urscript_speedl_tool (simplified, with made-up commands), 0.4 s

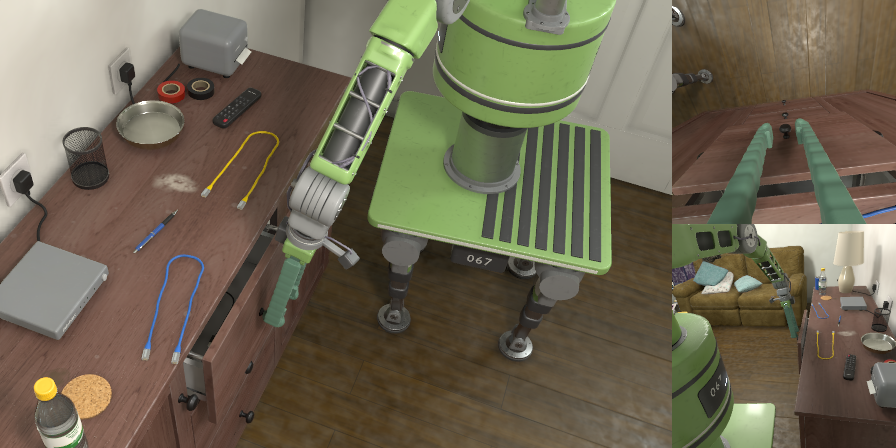R -22 1205 895, -17 98 7, -35 0 -94, 47. Camera 1336, 5 74 67, 100 -7 0

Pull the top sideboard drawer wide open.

speedl(in_tool([0.001, 0.002, 0.015, 0.00, 0.00, 0.00]), a=5)
rq_move(169)
